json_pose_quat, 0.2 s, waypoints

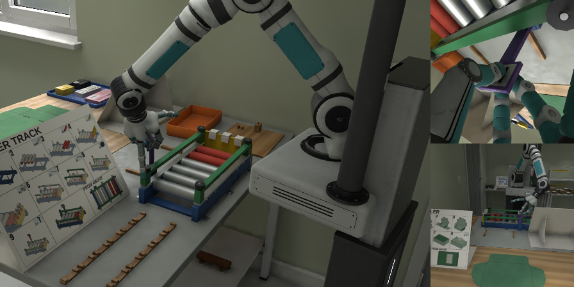R 567 120 162, 17 -55 -82, 97 23 5, 1, tips 0 -8 146, 111 -36 131, 5 7 147, -6 7 147, -111 -36 130. Base. Camera -289 1046 756, 51 -75 -42, -81 -58 7
{"arm": {"position": [0.567, 0.120, 0.162], "rotation": [0.250, 0.595, 0.744, -0.169], "gripper": 0.001, "thumb": [0.000, -0.008, 0.146], "index": [0.111, -0.036, 0.131], "middle": [0.005, 0.007, 0.147], "ring": [-0.006, 0.007, 0.147], "little": [-0.111, -0.036, 0.130]}, "base": [0.000, 0.000, 0.000]}

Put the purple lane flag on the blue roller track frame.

{"arm": {"position": [0.567, 0.120, 0.159], "gripper": 0.000, "thumb": [0.000, 0.000, 0.140], "index": [0.113, -0.037, 0.129], "middle": [0.000, 0.000, 0.142], "ring": [-0.002, 0.000, 0.142]}}
